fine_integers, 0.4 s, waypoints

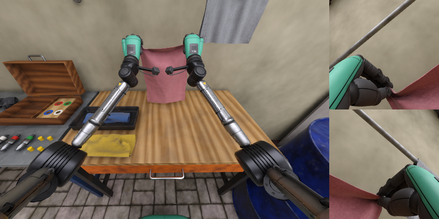R 745 -103 1198, 98 0 -17, 17 1 98, 0, tips 15 46 124, 22 53 126, 4 49 126, -13 47 121, -28 49 109. L 743 118 1194, 98 -1 -18, -18 0 -98, 0, tips 17 -44 125, 23 -54 127, 7 -46 125, -13 -47 122, -28 -49 110. Base. Head 0 34. Camera 141 0 1310, 75 0 -66, 0 -100 0
74539,-10321,119755,13250,13450,11170,0,1509,4578,12370,2164,5304,12632,357,4894,12571,-1268,4712,12120,-2801,4857,10940,74338,11785,119379,-13368,13502,-11187,0,1711,-4407,12472,2327,-5366,12656,705,-4611,12479,-1258,-4660,12182,-2776,-4919,10954,0,0,0,-10,6014

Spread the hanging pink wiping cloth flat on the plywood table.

77611,-10290,118677,13684,14021,10757,0,1960,7652,10697,1920,3209,11614,494,3819,11987,-1268,4706,12121,-2793,4854,10940,77435,11776,118251,-13842,13948,-10866,0,1966,-7764,10684,1885,-3243,11621,473,-3758,11973,-1258,-4654,12182,-2777,-4914,10954,-17,0,0,-13,6010
